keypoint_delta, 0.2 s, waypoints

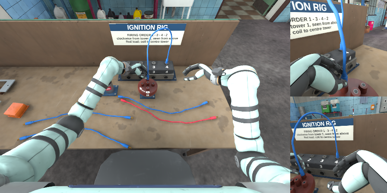R 185 389 363, -76 64 10, 13 0 99, 22, tips 13 22 104, 18 56 106, 3 57 105. L 6 467 429, 65 72 -23, -36 3 -93, 0, tips 14 -34 103, 22 -52 107, 4 -40 101. Base. Head 0 52. Camera 585, 0 84 54, 100 0 0

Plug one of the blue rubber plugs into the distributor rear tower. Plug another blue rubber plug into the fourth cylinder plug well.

R500500501500501495501501504t499499500i500500500m500499500 L502499502500501500500501500t502477488i494522490m500500500 B500500500 E499499
